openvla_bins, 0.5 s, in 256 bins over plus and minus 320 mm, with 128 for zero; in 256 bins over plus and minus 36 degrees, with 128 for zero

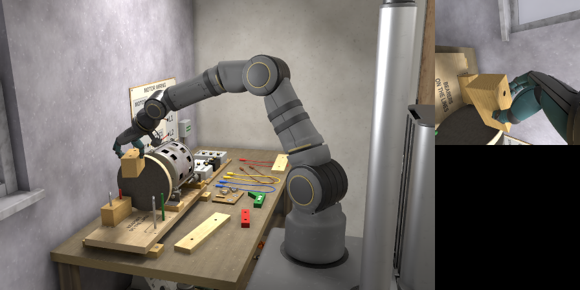R -253 32 1222, 3 66 75, -100 2 2, 39, tips 13 13 105, 17 65 105, 4 66 105. Base. Camera 612, -2 -97 -26

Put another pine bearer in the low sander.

147 144 134 130 172 140 78 128 128 128 128 128 128 128 128 128 128 128 128
